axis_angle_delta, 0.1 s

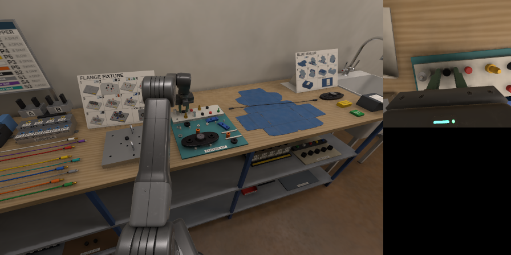R 723 -389 41, 20 -4 -98, -18 -98 0, 32. Camera -91 -40 627, 69 -35 -63, -45 -89 0

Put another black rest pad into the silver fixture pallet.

gripper: 0.8
